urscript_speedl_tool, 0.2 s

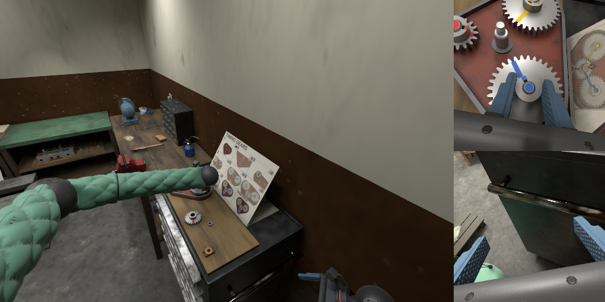R 230 721 347, -72 57 40, 45 -4 89, 110. L -138 661 828, -29 72 63, 91 0 41, 33. Base. Camera 730, 0 49 87, 100 0 0

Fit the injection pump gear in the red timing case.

speedl(in_tool([0.000, -0.001, -0.001, 0.00, 0.00, 0.00]), a=5) # right
rq_move(0) # right
speedl(in_tool([-0.004, 0.002, 0.008, 0.00, 0.00, 0.00]), a=5) # left
rq_move(203) # left
set_base([0.000, 0.000, 0.00])
